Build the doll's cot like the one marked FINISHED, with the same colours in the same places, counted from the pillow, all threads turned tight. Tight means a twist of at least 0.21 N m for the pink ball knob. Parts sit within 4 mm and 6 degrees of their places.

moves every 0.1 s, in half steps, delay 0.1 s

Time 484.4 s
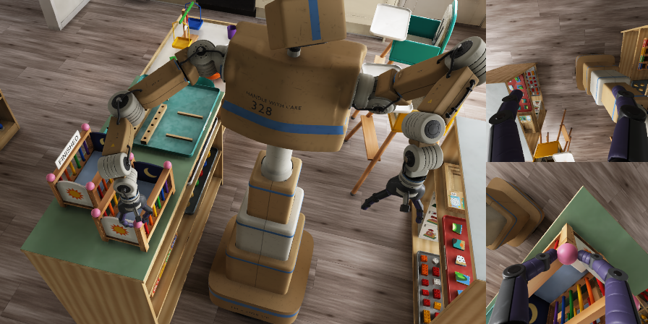C549 R420815446500600500407500462027t500479646i500522646e418727496 L613742411500600500404500528126t500575646i500426647e642646455

Rt500497500i500503500
hold
hold
R501496503500472500500t500498500
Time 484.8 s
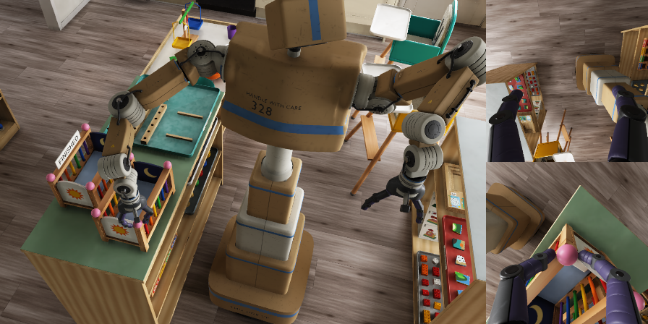C549 R420815446500600500406500465033t500475646i500525646e418727495 L613742411500600500404500528126t500575646i500426647e642646455

R501494503500440500500i500501500
R502494501500408500500e499478493
R502494501500388500500
R501496503500376500500e498474490
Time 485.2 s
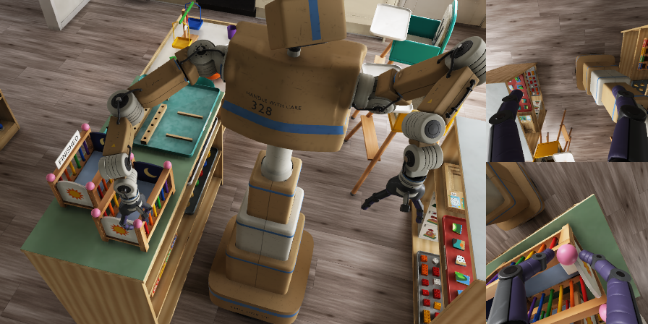C549 R420815446500600500432500427035t500474646i500526646e418725495 L613742411500600500404500528126t500575646i500426647e642646455

R501496503500372500500
R501496503500374500500
R503496504500374500500
R503498504500372500500
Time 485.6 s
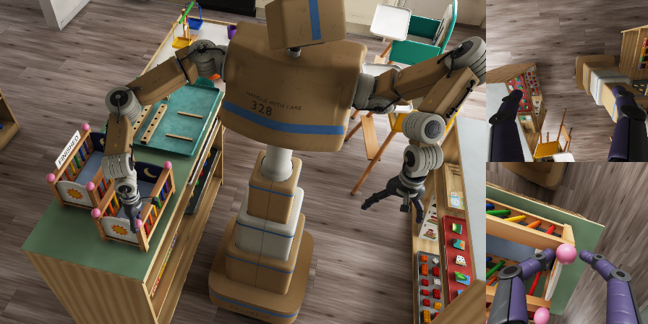C549 R420814446500600500514500401036t500474646i500526646e417721494 L613742411500600500404500528126t500575646i500426647e642646455

R501496503500372500500
R501498503500372500500
R502496501500376500500
R501496503500396500500
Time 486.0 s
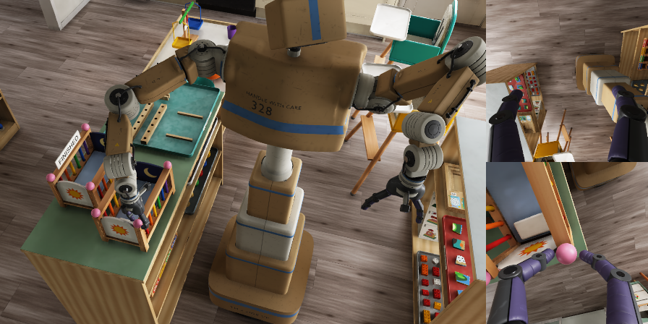C549 R420815446500600500586500449036t500474646i500526646e417718493 L613742411500600500404500528126t500575646i500426647e642646455

R502496501500418500500
R501498503500454500500
hold
hold
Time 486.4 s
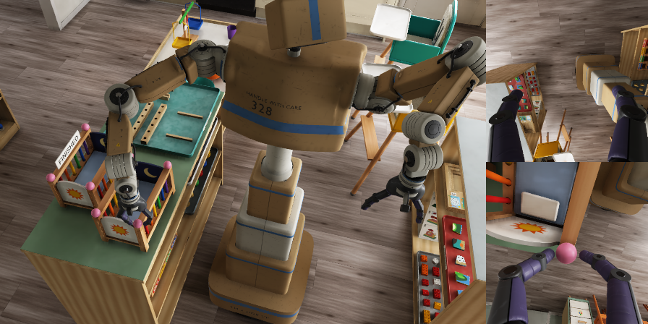C549 R420814446500600500600500496036t500474646i500526646e417716492 L613742411500600500404500528126t500575646i500426647e642646455

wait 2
Rt500505500i500495500
hold
Rt500505500
Rt500500499i500495500
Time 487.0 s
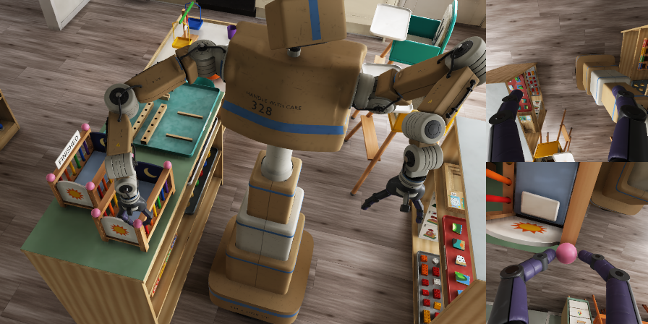C549 R420814446500600500600500495030t500477646i500523646e417716492 L613742411500600500404500528126t500575646i500426647e642646455

R503496504t500501500i500499500
Rt500509497i500488496
Rt500519494i500477490
Rt500524490i500468485
R501498503500504500500
R503500504500528500500t500523490i500469485
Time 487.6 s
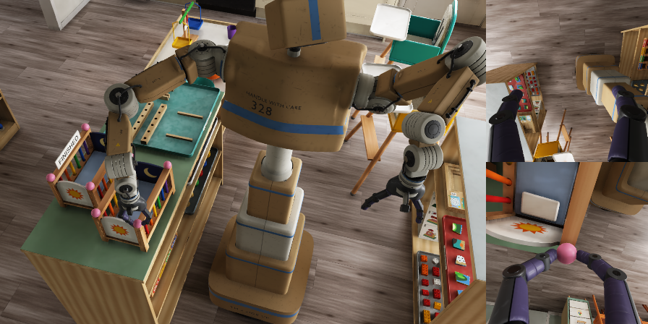C549 R420814446500600500600500495024t500479646i500519646e417716492 L613742411500600500404500528126t500575646i500426647e642646455

R503502504500558500500
R501504503500590500500e505512498
R501504503500612500500
R503504504500626500500
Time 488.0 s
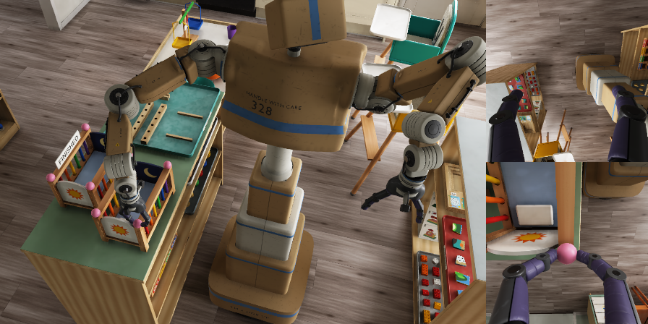C549 R420815446500600500592500461023t500480646i500519646e417718493 L613742411500600500404500528126t500575646i500426647e642646455

R503504504500628500500
R503504504500626500500
R501504503500628500500
R501504503498626499500e504516502
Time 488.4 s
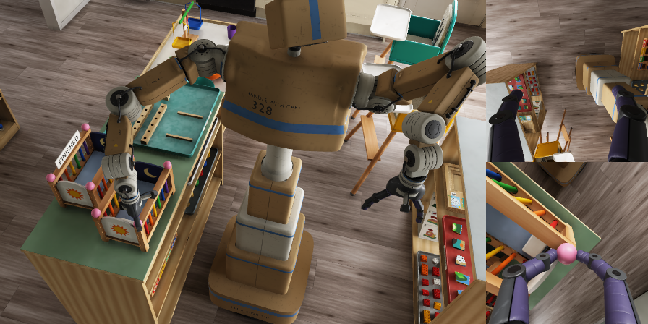C549 R420815446500600500527500404023t500480646i500519646e417721494 L613742411500600500404500528126t500575646i500426647e642646455

R503504504498624499500
R501504503500606500500
R501504503500582500500
R501504503500548500500
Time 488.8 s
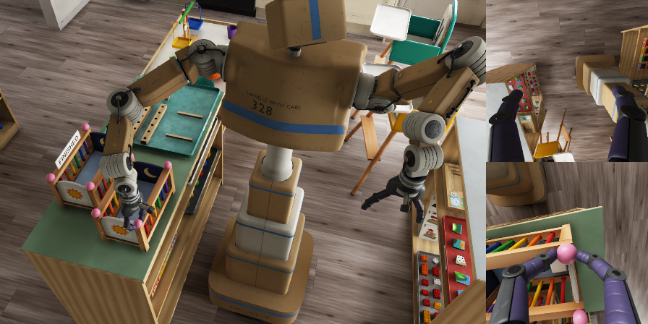C549 R420815446500600500447500415023t500480645i500519646e418724495 L613742411500600500404500528126t500575646i500426647e642646455

hold
hold
hold
R501498503500500500500
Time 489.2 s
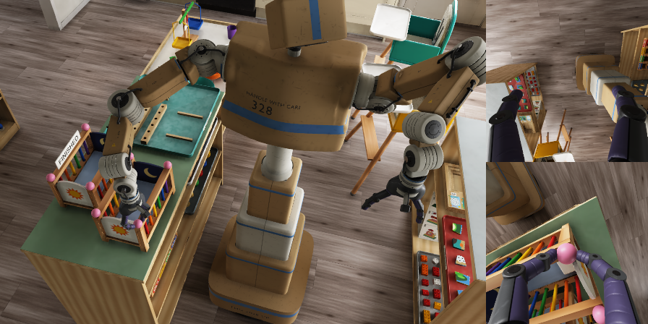C549 R420815446500600500431500427023t500480645i500519646e418725495 L613742411500600500404500528126t500575646i500426647e642646455

hold
hold
R501498503
hold
R501498503500500500500t500512496i500483494
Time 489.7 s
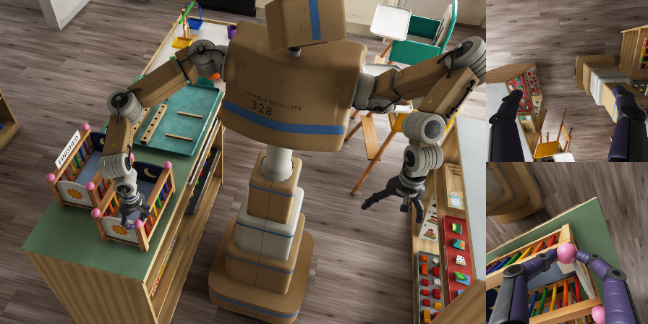C549 R420815446500600500432500427023t500480646i500519646e418725495 L613742411500600500404500528126t500575646i500426647e642646455

R501496503500494500500t500499500i500499500
R501494503500492500500t500498500i500502500
Rt500496500i500504500
Rt500495500i500506500
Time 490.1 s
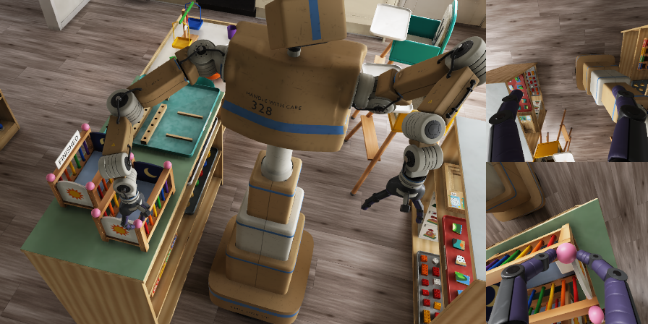C549 R420814446500600500435500424028t500477646i500521646e418725495 L613742411500600500404500528126t500575646i500426647e642646455

Rt500495500i500506500
Rt500497500i500504500
hold
hold
R501488503t500497500i500504500e499486493
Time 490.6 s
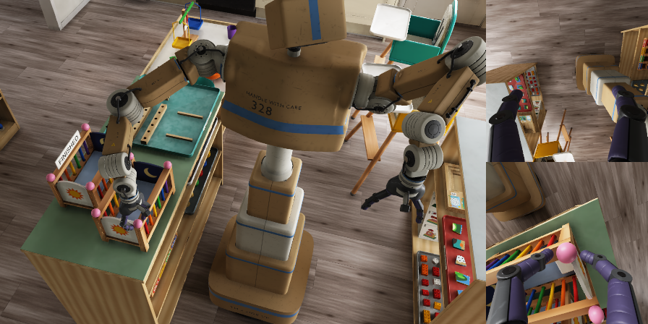C549 R420814446500600500435500424038t500472646i500527646e418725495 L613742411500600500404500528126t500575646i500426647e642646455

R501474503e494472493
R503452504499494502500t500492500i500508500e489462499
R507434508500484500500e486454507
R514428518500464500500i500505500e482442509
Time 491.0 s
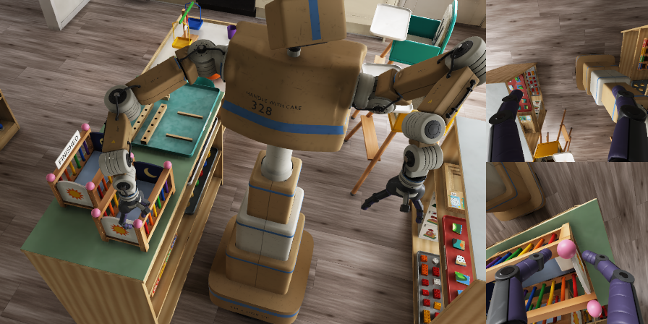C549 R420810446500600500436500423046t500469646i500531646e416720495 L613742411500600500404500528126t500575646i500426647e642646455

R521440530500438500500e482436516
R526454539500422500500e484432515
R529460542503416499500e489446515
R529460542503418499500e490458517
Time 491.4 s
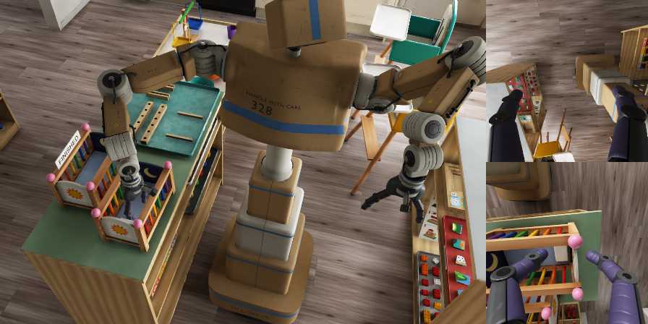C549 R423798451499600499469499405055t500464646i500535646e412707499 L613742411500600500404500528126t500575646i500426647e642646455

R526462539503422499500e492464516
R523468531500436500500e496472514
R517478521500456500500e499484506
R509488513500476500500
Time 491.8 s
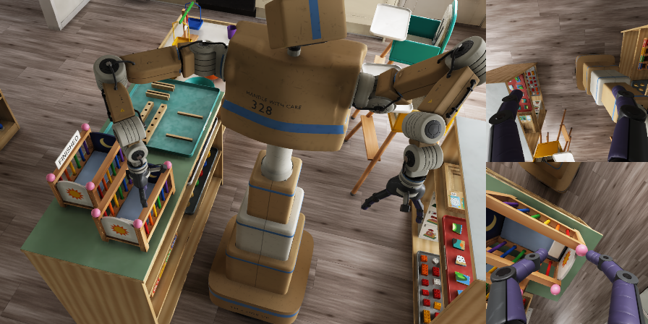C549 R429791458500600499523499403055t500464646i500535646e410699504 L613742411500600500404500528126t500575646i500426647e642646455

R504492506
hold
hold
hold
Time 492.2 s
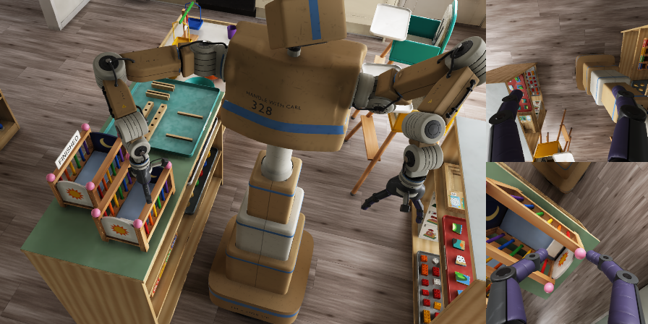C549 R430789460500600499533499406055t500464646i500535646e409698505 L613742411500600500404500528126t500575646i500426647e642646455

hold
hold
hold
hold
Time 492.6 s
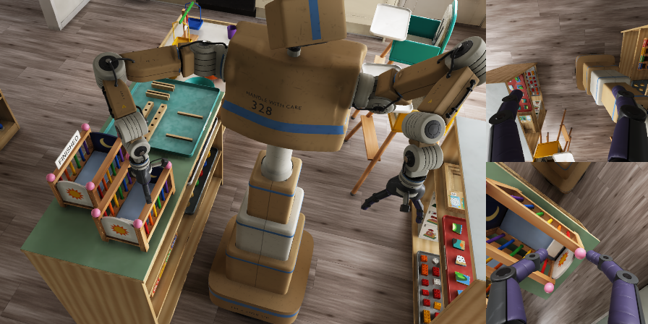C549 R430789460500600499533499406055t500464646i500535646e409698505 L613742411500600500404500528126t500575646i500426647e642646455

hold
hold
hold
hold
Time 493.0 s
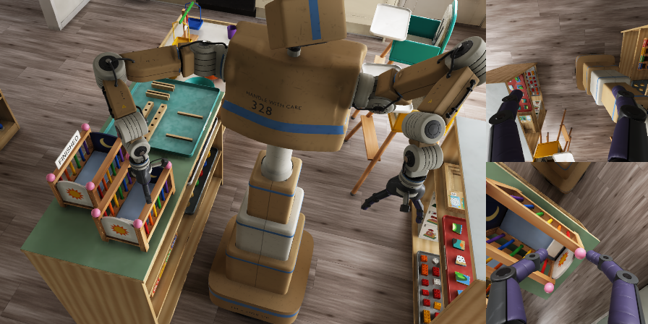C549 R430789460500600499533499406055t500464646i500535646e409698505 L613742411500600500404500528126t500575646i500426647e642646455

done
